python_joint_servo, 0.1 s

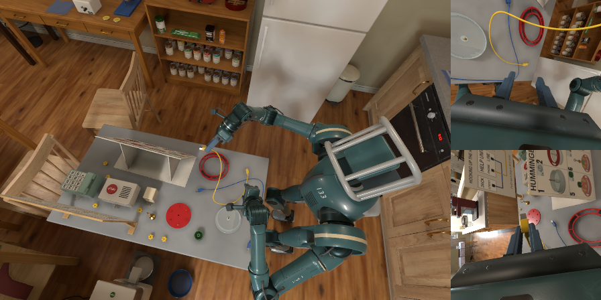R joints 78 23 -39 92 -115 86 61, 583 -55 338, 55 53 -64, 7 -80 -60, 15. L joints 64 39 -38 123 -90 90 78, 396 71 244, 18 -61 -78, 0 -79 62, 44. Torso joints 334. Base. Camera 463 384 1151, 5 -48 -88, -98 -17 4
right.servo_j([1.355, 0.393, -0.682, 1.603, -2.010, 1.508, 1.064])
right.gripper.move(0.015)
left.servo_j([1.120, 0.687, -0.667, 2.150, -1.569, 1.574, 1.363])
left.gripper.move(0.044)
torso.move(0.334)
base.move(0.000, 0.000, 0.000)

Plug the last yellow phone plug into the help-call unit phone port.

right.servo_j([1.332, 0.441, -0.673, 1.598, -2.007, 1.473, 0.979])
right.gripper.move(0.000)
left.servo_j([1.149, 0.607, -0.744, 2.117, -1.606, 1.594, 1.247])
